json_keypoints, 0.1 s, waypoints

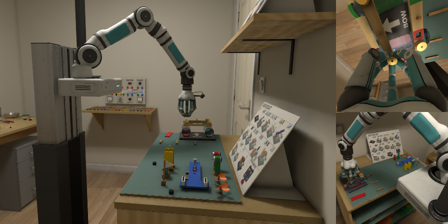R 536 330 1004, 0 -1 -100, -94 -33 0, 20, tips 0 -17 146, 17 -5 146, 10 15 146, -11 15 146, -16 -6 146. Base. Camera 601 -1149 1245, -12 98 -15, 99 12 1
{"arm": {"points": [535.4, 330.3, 1124.2, 554.5, 336.2, 1004.2, 517.2, 323.0, 1004.1], "thumb": [0.0, -17.0, 146.2], "index": [16.9, -5.2, 146.3], "middle": [10.4, 14.8, 146.0], "ring": [-10.5, 14.9, 145.7], "little": [-16.1, -5.5, 146.1]}, "base": [0.0, 0.0, 0.000]}

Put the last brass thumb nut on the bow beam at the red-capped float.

{"arm": {"points": [532.0, 339.1, 1120.2, 543.7, 343.7, 1000.2, 520.7, 333.7, 1000.2], "thumb": [0.0, -7.3, 140.2], "index": [1.9, -0.7, 137.6], "middle": [1.6, 3.5, 138.9], "ring": [-2.4, 2.9, 138.1], "little": [-2.2, -0.9, 138.1]}, "base": [0.2, 0.4, 0.001]}
